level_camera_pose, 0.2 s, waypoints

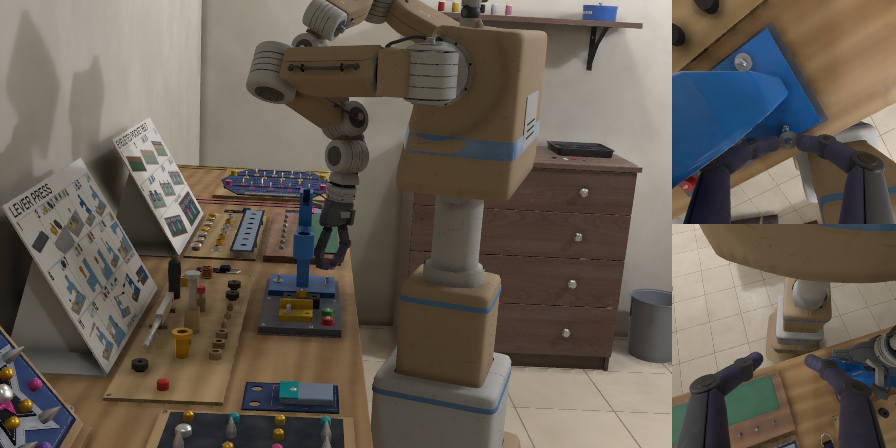R 62 282 1849, 49 86 -15, -32 1 -95, 47, tips 0 -33 146, 0 32 146. L 12 509 1652, -11 99 0, 48 6 87, 15, tips 0 20 130, 0 -12 131. Base. Camera 562, 1 24 97, 100 -5 0
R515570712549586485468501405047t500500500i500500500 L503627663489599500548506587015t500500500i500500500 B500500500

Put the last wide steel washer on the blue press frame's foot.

R515571712549586485468501405048 L503627663489599500548506587001t500495498i500507496
